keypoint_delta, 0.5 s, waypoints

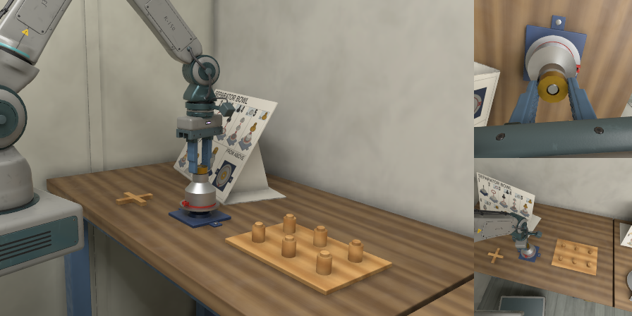R -81 274 1118, 0 100 0, -61 0 -79, 34. Base. Camera 1201, 1 22 98, 100 -3 0

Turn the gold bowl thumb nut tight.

R499500498513500450488500553 B500500500
